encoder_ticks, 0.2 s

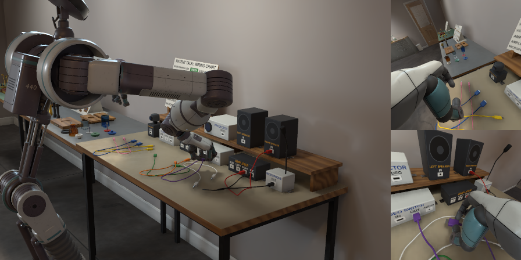R joints 100 27 -118 107 -147 81 -24, 692 -37 856, 29 24 -93, 65 -76 0, 6, tips 25 39 134, 27 74 136, 9 56 79. L joints 124 78 -122 123 -130 95 -37, 572 511 1037, 25 0 -97, 0 -100 0, 20, tips 24 -30 134, 25 -87 135, 8 -54 93. Torso joints 524. Base. Camera -589 -1731 1571, 57 78 -26, 81 -59 0
3181,2351,704,3262,381,2975,1774,6,25,39,134,27,74,136,9,56,79,3464,2933,656,3450,574,3126,1624,20,24,-30,134,25,-87,135,8,-54,93,524,0,0,2048

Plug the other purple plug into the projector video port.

3188,2304,750,3239,459,3075,1820,0,27,66,119,33,47,118,9,55,80,3464,2933,657,3449,575,3125,1623,20,24,-30,134,25,-87,135,8,-55,93,524,0,0,2048
